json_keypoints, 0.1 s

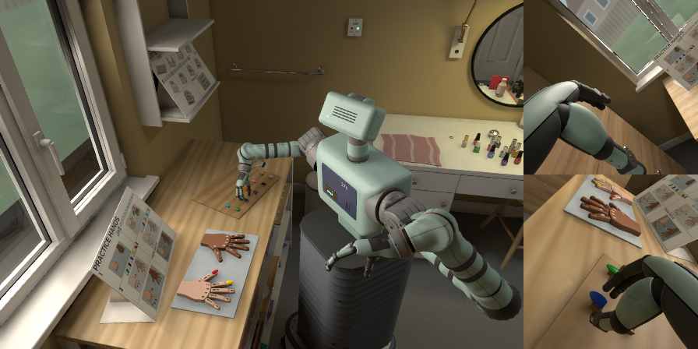R 222 -488 819, -12 20 -97, 88 47 -1, 30, tips 13 18 104, 18 61 105, 3 61 105. L 355 363 1250, 38 -18 -91, -82 38 -42, 81, tips 13 10 103, 18 -89 104, 3 -90 105. Base. Camera 783 802 1930, -37 -73 -58, -88 47 -3
{"right": {"points": [236.2, -511.3, 935.9, 200.0, -499.6, 819.4, 244.0, -476.1, 818.7], "thumb": [12.7, 18.2, 104.1], "index": [17.9, 60.6, 105.4], "middle": [3.3, 60.8, 105.4]}, "left": {"points": [308.8, 383.7, 1358.9, 313.3, 381.9, 1228.9, 396.0, 343.3, 1271.1], "thumb": [12.8, 10.4, 103.3], "index": [17.8, -89.1, 104.2], "middle": [3.4, -89.5, 105.2]}, "base": [0.0, 0.0, 0.000]}

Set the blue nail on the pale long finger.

{"right": {"points": [234.4, -510.0, 936.9, 199.4, -500.1, 819.8, 244.0, -476.3, 819.4], "thumb": [12.7, 18.9, 104.1], "index": [17.9, 60.3, 105.5], "middle": [3.2, 61.3, 105.3]}, "left": {"points": [309.1, 383.6, 1358.8, 313.5, 381.8, 1228.8, 396.2, 343.2, 1271.0], "thumb": [12.7, 10.3, 103.3], "index": [17.8, -89.1, 104.3]}}
